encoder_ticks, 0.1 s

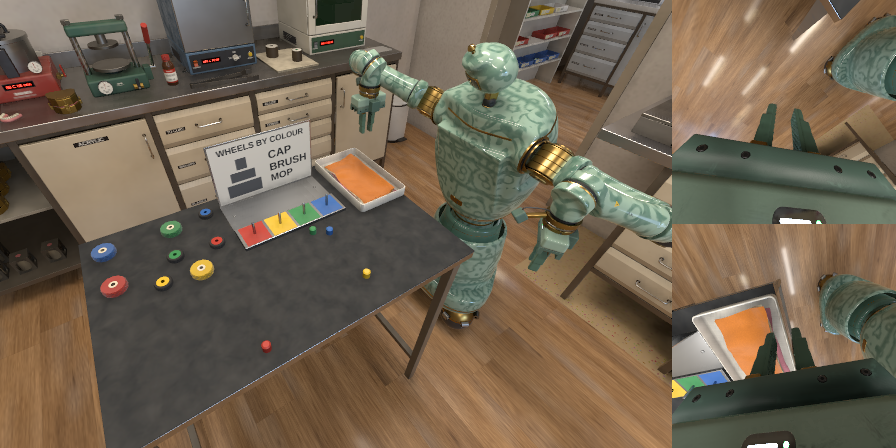R joints 140 59 -90 120 -110 131 -72, 443 -254 129, 0 0 -100, -100 0 0, 22. L joints 147 86 -104 119 159 -141 32, 420 419 77, -1 0 -100, -85 -53 0, 22. Torso joints 136. Base. Camera 1122 607 691, -40 -61 -68, -85 53 2
3645,2717,1022,3419,794,3535,1225,22,3721,3029,867,3405,3854,445,2409,22,136,0,0,2048

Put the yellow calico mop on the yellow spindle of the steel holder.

3645,2716,1023,3419,794,3535,1226,22,3721,3030,867,3405,3854,445,2408,22,136,-2,20,2025
